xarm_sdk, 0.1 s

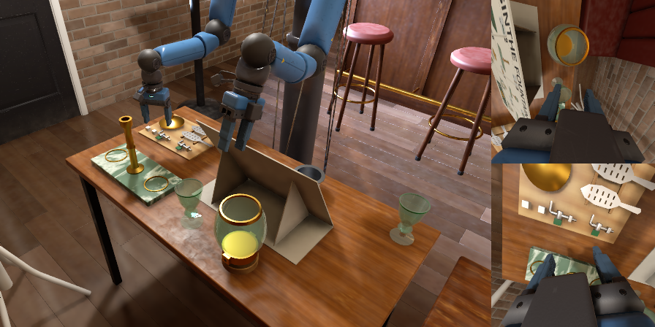R 498 -208 870, 0 0 -100, -52 85 0, 74. L 632 297 1059, 37 0 -93, 92 -9 37, 46. Base. Camera 1165 813 1551, -60 -53 -59, -67 74 2
right.set_servo_cartesian([497.8, -207.5, 870.1, -179.9, -0.2, -148.6])
right.set_gripper_position(665)
left.set_servo_cartesian([632.0, 297.0, 1059.2, 158.1, -1.9, 85.5])
left.set_gripper_position(417)
base.move(0.0, 0.0, 0.0)

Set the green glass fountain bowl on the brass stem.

right.set_servo_cartesian([497.9, -207.4, 870.2, -179.9, -0.3, -148.6])
left.set_servo_cartesian([664.9, 323.2, 1027.8, 156.9, -9.6, 81.3])
base.move(0.0, 0.2, 0.0)
